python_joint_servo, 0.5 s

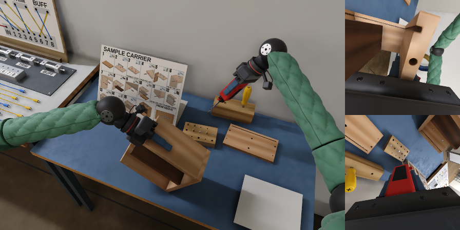R joints 68 27 -58 75 95 -94 -13, 903 -72 260, -22 48 -85, -79 43 44, 42. L joints 42 53 -51 131 92 -53 60, 571 56 259, 2 -84 -54, 1 -54 84, 16. Torso joints 754. Base. Camera 180 -124 931, 60 24 -76, 38 -93 0
right.servo_j([1.192, 0.466, -1.020, 1.304, 1.667, -1.642, -0.226])
right.gripper.move(0.042)
left.servo_j([0.729, 0.923, -0.888, 2.280, 1.613, -0.917, 1.054])
left.gripper.move(0.016)
torso.move(0.754)
base.move(0.000, 0.000, 0.000)

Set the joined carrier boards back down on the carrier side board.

right.servo_j([1.387, 0.298, -1.235, 1.038, 1.401, -1.701, -0.797])
right.gripper.move(0.032)
left.servo_j([0.975, 0.648, -1.111, 2.238, 1.305, -1.278, 1.434])
left.gripper.move(0.000)
